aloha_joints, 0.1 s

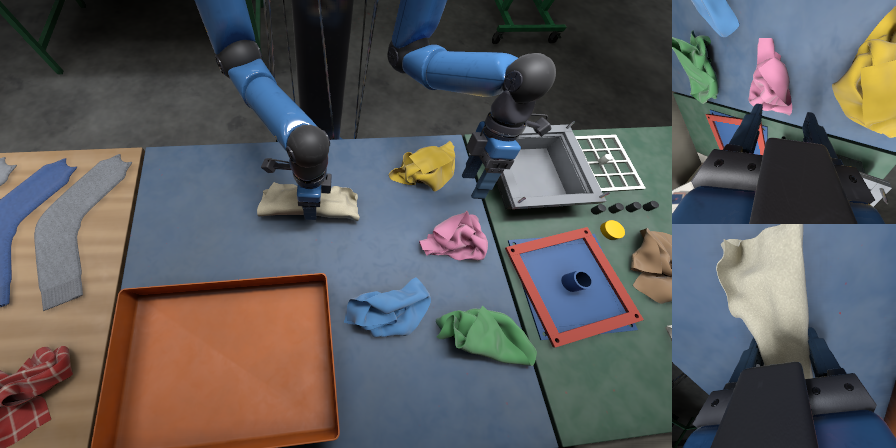R joints -32 4 101 0 -105 -57, 401 -15 33, 0 0 -100, 100 -2 0, 62. L joints 29 -7 132 10 -106 -115, 395 348 143, 34 -1 -94, -94 1 -34, 59. Torso joints 706. Base. Camera 738 10 704, -39 5 -92, 0 100 6
[0.509, -0.129, 2.296, 0.180, -1.857, -2.014, 0.63, -0.557, 0.068, 1.765, 0.002, -1.829, -0.990, 0.66, 0.706, 0.000, 0.000, 0.000]

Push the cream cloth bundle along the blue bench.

[0.509, -0.130, 2.296, 0.180, -1.857, -2.014, 0.63, -0.513, 0.048, 1.804, 0.002, -1.848, -0.974, 0.62, 0.706, 0.000, 0.000, 0.000]
